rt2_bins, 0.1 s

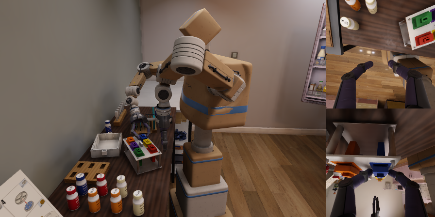R 336 -88 104, -18 72 -66, -97 -24 1, 35, tips 0 -26 146, 0 25 146. L 279 235 221, -1 0 -100, -9 -100 0, 34, tips 0 26 146, 0 -25 146. Base. Camera 438 1014 683, -19 -92 -35, -98 20 -1

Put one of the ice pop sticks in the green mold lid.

0 128 127 137 128 128 126 178 128 128 128 128 128 128 128 128 128 128 128 128 185 128 128 128 128 128 128 128 128 128
